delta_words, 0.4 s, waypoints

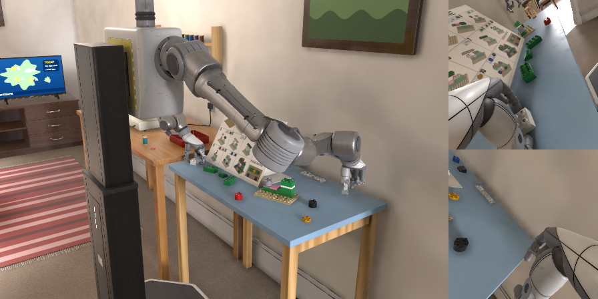R 430 576 1301, 1 100 1, 60 -1 80, 29, tips 15 19 122, 17 81 124, 7 47 80, -11 44 71. L -148 684 1894, 0 100 0, -89 0 45, 28, tips 15 -19 122, 17 -81 123, 7 -47 80, -11 -43 72. Base. Camera 687, 0 31 95, 100 1 0

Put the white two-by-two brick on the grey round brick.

R away 1 tipaway 0 open 1t500500500i500500500m500500499r500500500 L up 5 away 1 tipaway 0 close 7t501494500i500504501m500500500r500500500 B500500500
